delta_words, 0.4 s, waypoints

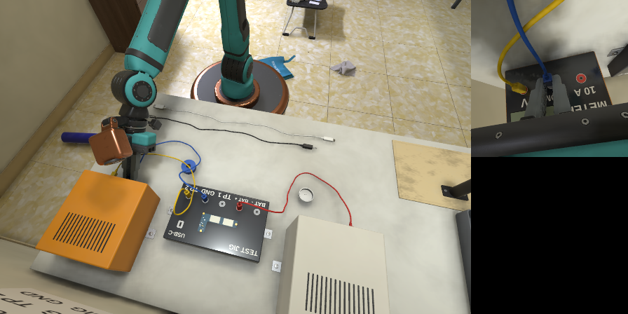R -288 552 261, -17 69 -70, 97 0 -23, 11. Camera 607, -1 87 49, 100 1 0

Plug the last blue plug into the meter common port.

R left 4 near 16 close 11
